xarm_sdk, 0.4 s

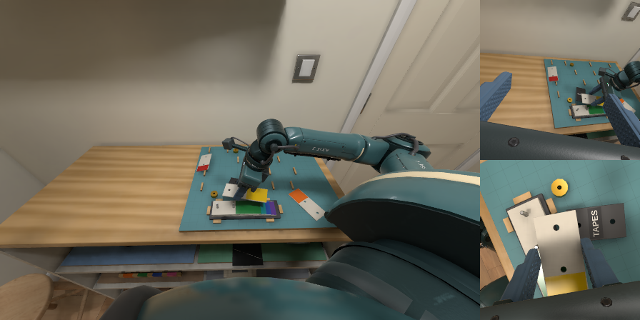R 378 -204 84, 23 27 -94, 77 -64 1, 49. L 344 134 422, 63 -66 -41, -72 -70 3, 110. Base. Head -31 40. Camera 102 -44 467, 66 -39 -64, -51 -86 0
right.set_servo_cartesian([377.8, -204.2, 83.6, 179.4, -20.7, 50.5])
right.set_gripper_position(377)
left.set_servo_cartesian([344.2, 133.7, 422.0, 175.7, -65.8, -41.9])
left.set_gripper_position(850)
base.move(0.0, 0.0, 0.0)
head.move(-30.8, 40.0)

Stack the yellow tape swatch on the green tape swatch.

right.set_servo_cartesian([370.6, -158.6, 74.4, 179.5, -21.1, 60.5])
right.set_gripper_position(281)
left.set_servo_cartesian([344.3, 133.6, 421.9, 175.6, -65.8, -41.9])
head.move(-30.6, 40.0)
